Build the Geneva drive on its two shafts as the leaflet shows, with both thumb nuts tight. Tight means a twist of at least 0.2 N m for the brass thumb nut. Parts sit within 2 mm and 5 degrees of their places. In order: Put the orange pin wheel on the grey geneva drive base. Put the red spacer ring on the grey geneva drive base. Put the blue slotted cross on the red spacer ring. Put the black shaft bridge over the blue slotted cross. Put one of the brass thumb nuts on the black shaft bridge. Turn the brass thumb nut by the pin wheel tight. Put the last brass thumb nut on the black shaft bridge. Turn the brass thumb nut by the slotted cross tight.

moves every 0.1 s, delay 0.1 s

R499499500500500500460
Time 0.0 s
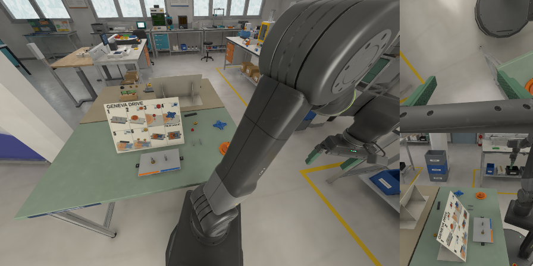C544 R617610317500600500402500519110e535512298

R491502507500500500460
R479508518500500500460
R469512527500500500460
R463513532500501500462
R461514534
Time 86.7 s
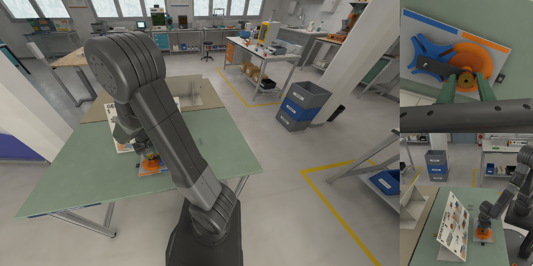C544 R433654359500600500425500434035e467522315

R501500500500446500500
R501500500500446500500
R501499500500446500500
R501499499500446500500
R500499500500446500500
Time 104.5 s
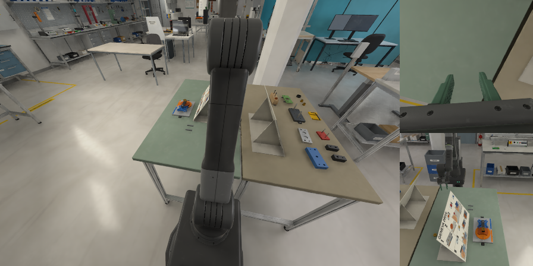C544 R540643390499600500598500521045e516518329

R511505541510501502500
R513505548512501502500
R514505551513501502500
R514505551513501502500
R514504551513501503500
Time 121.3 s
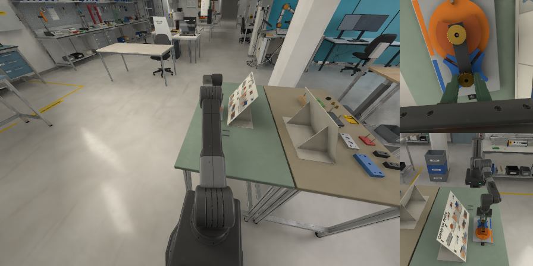C544 R530654476500600500596500471026e512578386

hold
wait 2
R500499499500523500500
R500499499500546500500
R500499499500554500500
R500499499500555501500
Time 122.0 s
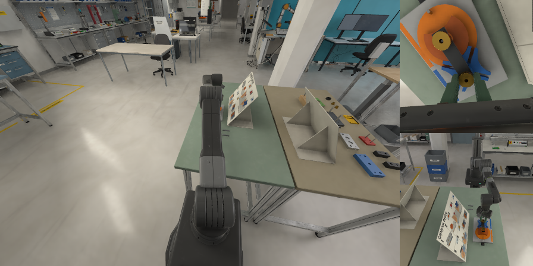C544 R530654476500600500574500433025e512578386

R500499500500555501500
R500499500500555500500
R500499500500555500500
R500499499500555500500
R500499499500555500500
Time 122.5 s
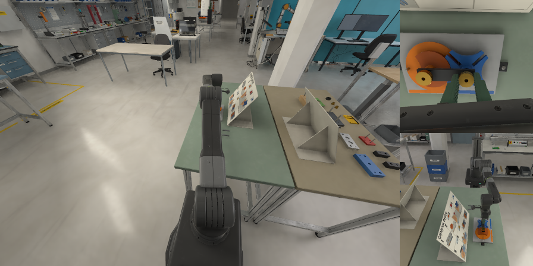C544 R530654476500600500480500402025e512578386

R500499499500555500500
R500499499500555500500
R500499499500555501500
R500499499500554501500
R500499499500554500500
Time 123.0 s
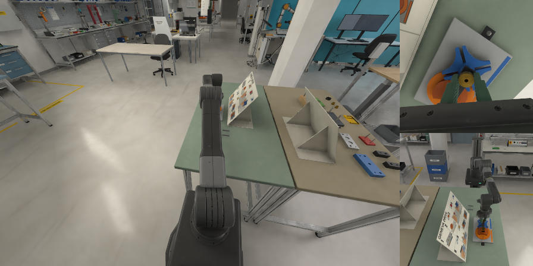C544 R530654476500600500406500467025e512578386

R500499499500555500500
R500499499500555501500
R500499499500555501500
R500499499500555501500
R500499499500555501500
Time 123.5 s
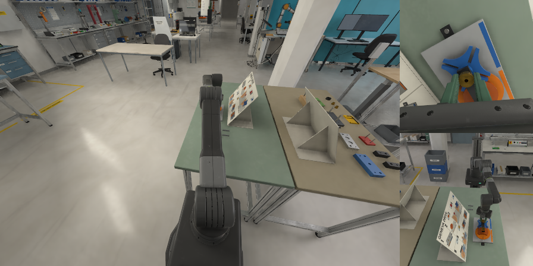C544 R530654476500600500423500563025e512578386

R500499499500555500500
R500499499500555500500
R500499499501555500500
R500499499500555500500
R500499499500555501500
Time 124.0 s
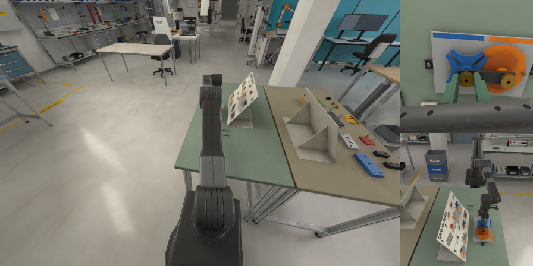C544 R530654476500600500515500599025e512578386

R500499499501555500500
R500499499500555500500
R499499499500555500500
R499499499500551500500
R500499499500532500500
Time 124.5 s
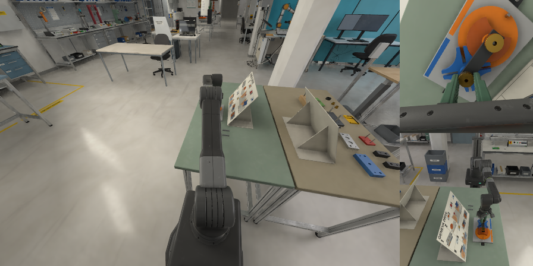C544 R530654476500600500592500539025e512578386

hold
hold
hold
R500499499500500500510
hold
hold
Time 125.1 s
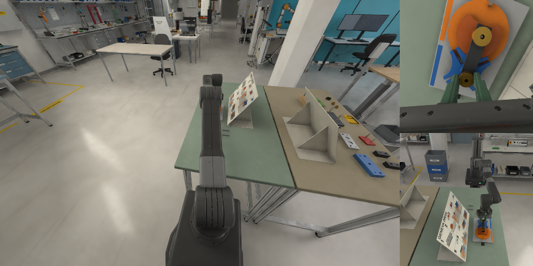C544 R530654476500600500598500521027e512578386

R500499499
R500499499500488500500
R500499499501466500500
R500499498501450500500
R500499498500445500500
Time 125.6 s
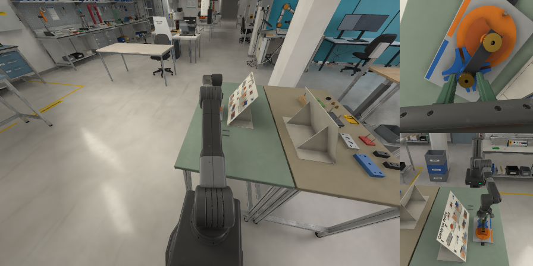C544 R530654476500600500586500552035e512578386

R500499499500445500500
R500499499500445500500
R500499499500444500500
R500499499500444500500
R500499499500445500500
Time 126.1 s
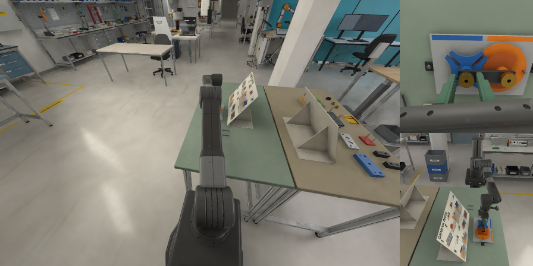C544 R530654476500600500498500600035e512578386

R501499498500445500500
R501499498500445500500
R500499499500445500500
R500499499500444500500
R500500499500444500500
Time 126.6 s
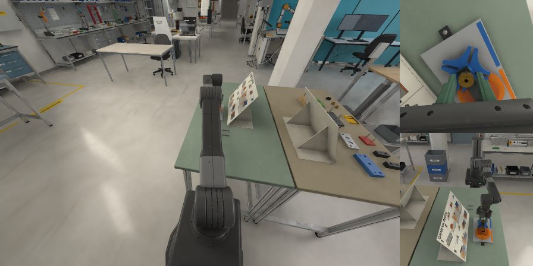C544 R530654476500600500419500558035e512578386

R500499499501445500500
R500499499501445500500
R500499498500445500500
R500499499500445500500
R500499499500445500500
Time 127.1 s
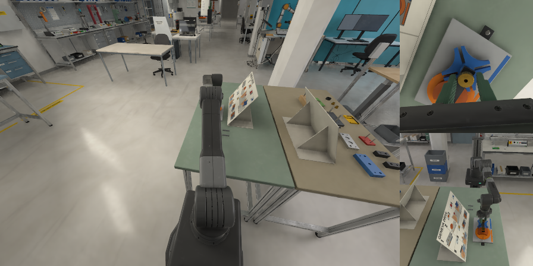C544 R530654476499600500413500450035e512578386

R501499498500445499500
R501499498501444500500
R500499499501444500500
R500499499500445500500
R500499499500445500500
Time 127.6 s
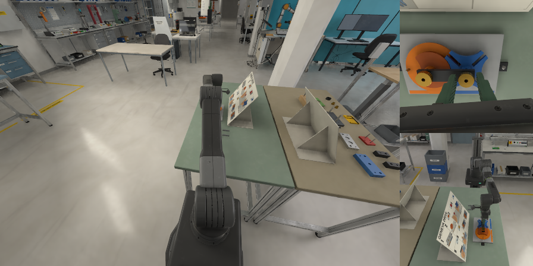C544 R530654476500600500499500400035e512578386

R500499499501445500500
R500499499501445500500
R500499499500457500500
R500499499500479500500
hold
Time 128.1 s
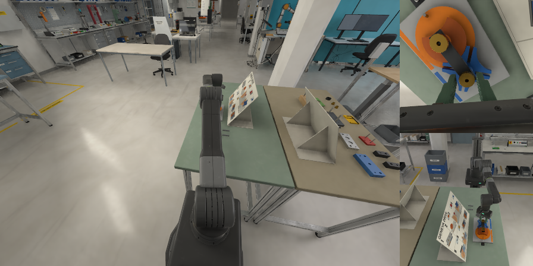C544 R530654476500600500578500437035e512579386

hold
R500499499500500500465
hold
hold
hold
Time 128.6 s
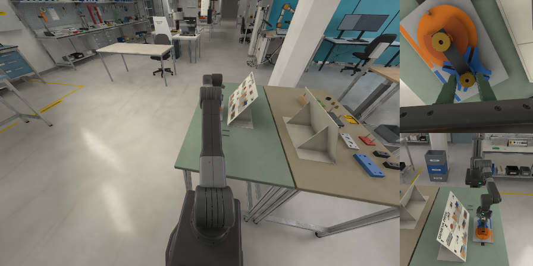C544 R530654476500600500579500439035e512579386

hold
R500499499
hold
hold
R500500499501523500500
R499500499500546500500
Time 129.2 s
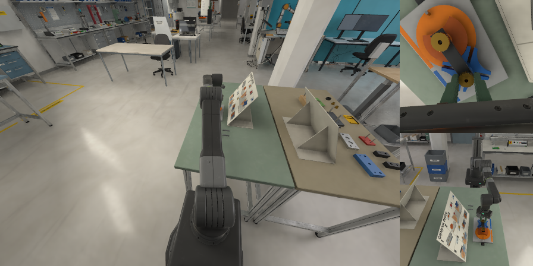C544 R530654476500600500576500435026e512579386

R499500499500555500500
R499500499500555500500
R500500499500555500500
R500500499500556500500
R500500499500556500500
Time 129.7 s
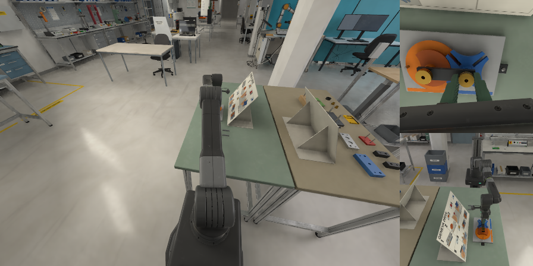C544 R530654476500600500484500401026e512578386

R500500499500555500500
R500500499500555501500
R500500500500555501500
R500500500500556500500
R500500500500556500500
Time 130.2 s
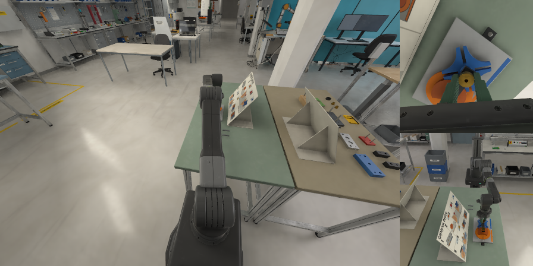C544 R530654476500600500407500463026e512578386

R500500500500555501500
R500500499500555500500
R500500499500555500500
R500500499500556501500
R500500499500556500500
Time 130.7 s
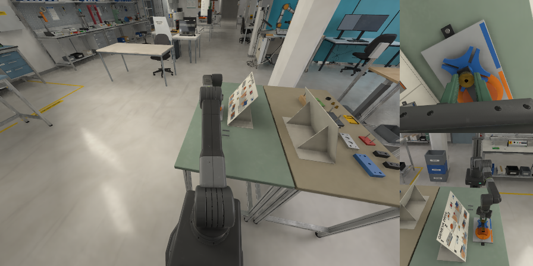C544 R530654476500600500421500562026e512579386

R500500499500555500500
R500500499500555500500
R500500499500556500500
R500500499500556500500
R500500499500555500500
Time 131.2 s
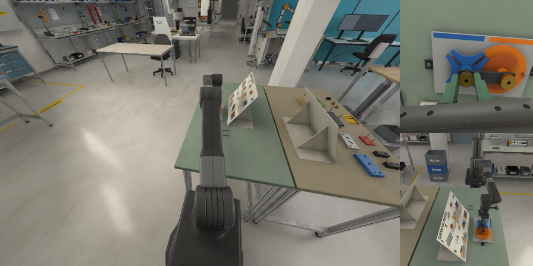C544 R530654476500600500514500599026e512579386

R500500499500555500500
R500500499500555500500
R500500499500555500500
R500500499500552500500
R500500499500533500500
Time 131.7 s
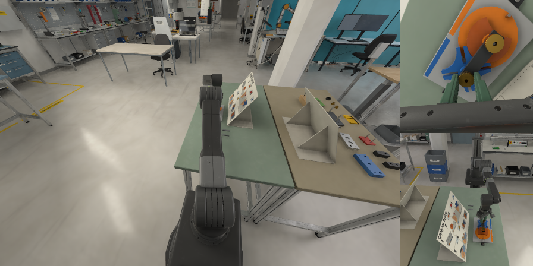C544 R530654476500600500592500539026e512579386

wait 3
R500500499500500500510
R500500499500500500509
hold
hold
R500499499
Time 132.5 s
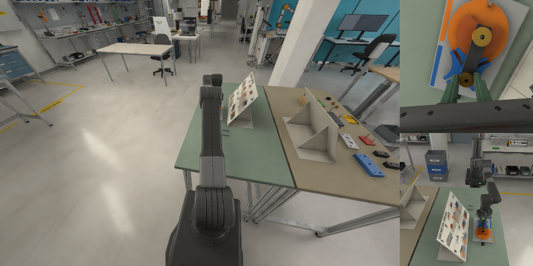C544 R530654476500600500598500520034e512579386

hold
R500498498501487500500
R500499498500465500500
R500499499500450500500
R500499500500446500500
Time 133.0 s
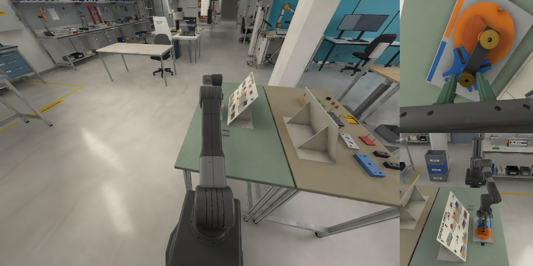C544 R530654476500600500590500543035e512578386

R500499499500445500500
R500499498500445500500
R500499498500445500500
R501499499500444500500
R501499499500444500500
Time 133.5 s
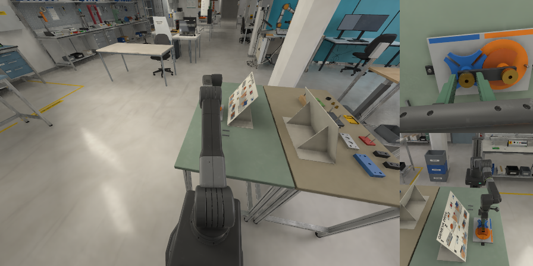C544 R530654476500600500510500600035e512578386

R500499499500445500500
R500499499500445501500
R500499499500445500500
R501500498501445500500
R500499498500444500500
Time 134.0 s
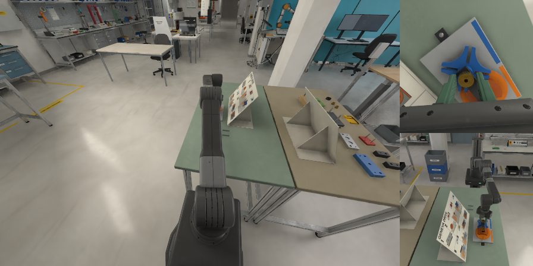C544 R530654476500600500419500558035e512579386

R500499499500444500500
R500499500500445500500
R500499499500445500500
R500499498501445500500
R500499498501445500500
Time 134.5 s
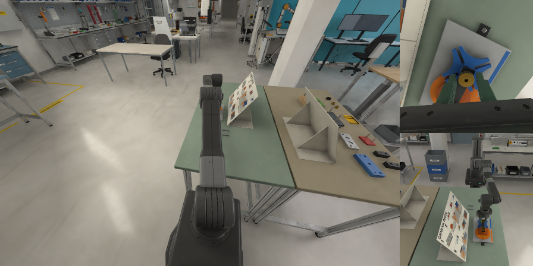C544 R530654476500600500409500459035e512579386

R500499499500445500500
R500499499500445500500
R500500499501444500500
R501499498501444500500
R501499499500445499500
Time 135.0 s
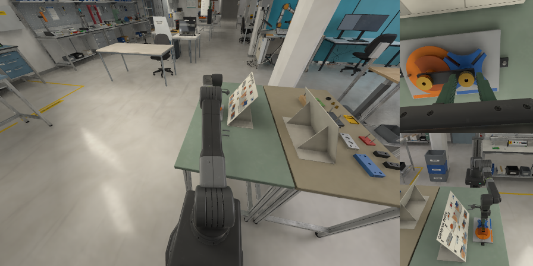C544 R530654476499600500489500401035e512578386

R500499499500445499500
R499499499501445500500
R500499499501457500500
R501499499500479500500
R500499499
